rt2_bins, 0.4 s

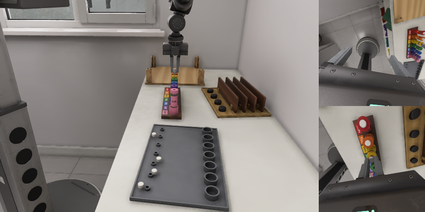R 484 -403 151, 0 0 -100, 47 -88 0, 14. L 457 10 418, 0 0 -100, 0 -100 0, 110. Camera -478 -911 473, 77 47 -42, 52 -85 0

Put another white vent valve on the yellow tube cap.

0 127 128 121 128 128 128 255 128 128 128 128 128 128 0
